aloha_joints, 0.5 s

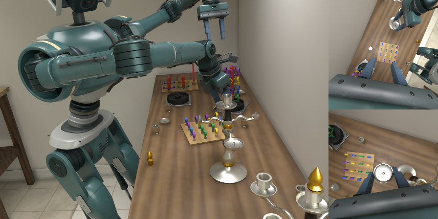R joints 101 7 -104 86 -88 61 29, 490 90 1006, 22 27 -94, 77 -63 0, 53. L joints 117 70 -88 105 -66 95 -19, 421 298 1185, 17 -29 -94, -86 -51 0, 44. Torso joints 427. Base. Camera 708 -873 1439, -38 83 -41, 92 37 -10
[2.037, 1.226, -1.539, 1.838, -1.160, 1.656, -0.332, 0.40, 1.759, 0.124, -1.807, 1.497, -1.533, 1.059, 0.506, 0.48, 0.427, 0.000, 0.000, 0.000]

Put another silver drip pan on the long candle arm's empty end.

[2.037, 1.226, -1.539, 1.838, -1.160, 1.656, -0.332, 0.40, 1.749, 0.122, -1.814, 1.496, -1.543, 1.050, 0.509, 0.62, 0.427, 0.000, 0.000, 0.000]
